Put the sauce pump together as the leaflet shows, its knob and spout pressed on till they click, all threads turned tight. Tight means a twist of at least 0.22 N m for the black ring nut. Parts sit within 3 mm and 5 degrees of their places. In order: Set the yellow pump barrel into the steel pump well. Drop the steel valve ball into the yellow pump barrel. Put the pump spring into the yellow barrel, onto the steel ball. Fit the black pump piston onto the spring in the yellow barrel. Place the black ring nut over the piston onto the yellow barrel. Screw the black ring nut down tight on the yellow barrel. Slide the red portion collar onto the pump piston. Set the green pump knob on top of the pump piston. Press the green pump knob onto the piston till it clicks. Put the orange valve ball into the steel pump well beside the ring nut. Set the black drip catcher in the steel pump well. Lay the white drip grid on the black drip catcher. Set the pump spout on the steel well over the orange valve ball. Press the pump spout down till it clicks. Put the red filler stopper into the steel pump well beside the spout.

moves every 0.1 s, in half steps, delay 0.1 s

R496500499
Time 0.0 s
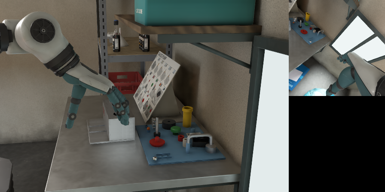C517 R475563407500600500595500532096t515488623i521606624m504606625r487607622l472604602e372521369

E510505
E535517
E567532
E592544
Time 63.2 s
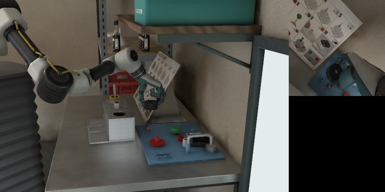C517 R503595556501600500594500535050t515513624i523578625m506579625r490541558l479540553e429562486

R435428557
R435430559500498500500r499501498l500501498
R428432554500492500500
R422434546500486500500
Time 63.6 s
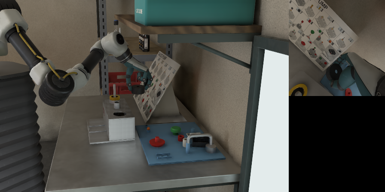C517 R489581566501600500593499538050t515513624i523578625m506579625r490542556l478541551e427569495

R413440535498478502500
R407452522498474502500
R415470512500474502500
R432494507500478500500
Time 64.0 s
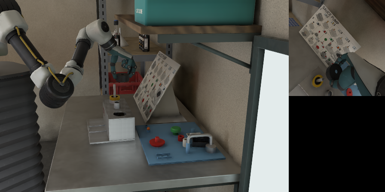C517 R473573570500600500586500551050t515513624i524578625m506579625r490542556l478541551e425572497

R458512503500486502500
R480520504500492502500
R495516505
R499508504
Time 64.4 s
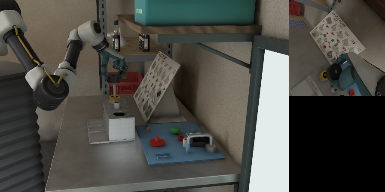C517 R468577569500600500582500557050t515513624i524578625m506579625r490542556l478541551e422572494

hold
Rt500518498i500491499r500501500
hold
hold
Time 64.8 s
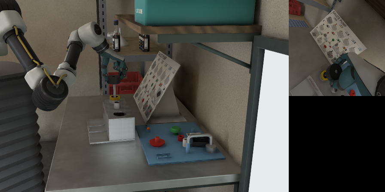C517 R468577569500600500582500557050t514513624i524578625m506579625r490543556l478541551e422572493

hold
R499500504
R499500506
hold
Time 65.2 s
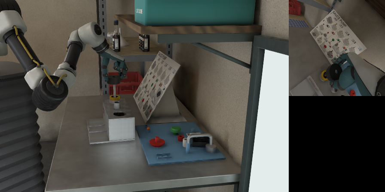C517 R468577570500600500583500556050t514513624i524578625m506579625r490543556l478541551e422573494

hold
hold
R501504504
R503510505
R501520506
